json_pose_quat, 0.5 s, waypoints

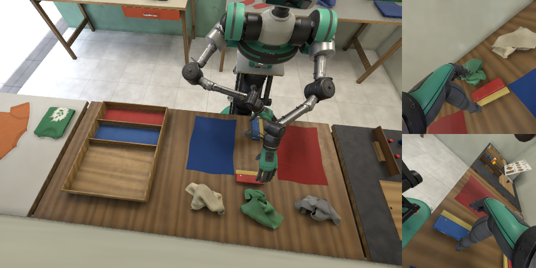R 342 25 101, -1 0 -100, -2 100 0, 96, tips 15 -12 123, 21 106 124, 4 106 125, -13 107 122, -28 104 102. L 648 -18 148, 0 -1 -100, -100 -2 0, 87, tips 15 4 125, 21 -98 125, 4 -98 125, -12 -99 122, -28 -99 105. Base. Camera 937 -257 962, -47 -5 -88, -12 99 1
{"right": {"position": [0.342, 0.025, 0.101], "rotation": [0.006, 0.010, -1.000, -0.002], "gripper": 0.096, "thumb": [0.015, -0.012, 0.123], "index": [0.021, 0.106, 0.124], "middle": [0.004, 0.106, 0.125], "ring": [-0.013, 0.107, 0.122], "little": [-0.028, 0.104, 0.102]}, "left": {"position": [0.648, -0.018, 0.148], "rotation": [0.003, 0.715, -0.699, 0.001], "gripper": 0.087, "thumb": [0.015, 0.004, 0.125], "index": [0.021, -0.098, 0.125], "middle": [0.004, -0.098, 0.125], "ring": [-0.012, -0.099, 0.122], "little": [-0.028, -0.099, 0.105]}, "base": [0.000, 0.000, 0.000]}

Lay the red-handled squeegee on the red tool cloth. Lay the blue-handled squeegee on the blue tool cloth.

{"right": {"position": [0.342, 0.025, 0.099], "thumb": [0.015, -0.011, 0.124], "index": [0.021, 0.105, 0.125], "middle": [0.004, 0.105, 0.125], "ring": [-0.013, 0.105, 0.122], "little": [-0.028, 0.103, 0.103]}, "left": {"position": [0.652, -0.024, 0.084], "rotation": [0.002, 0.715, -0.699, 0.004], "gripper": 0.088, "index": [0.021, -0.099, 0.126], "little": [-0.028, -0.100, 0.105]}}
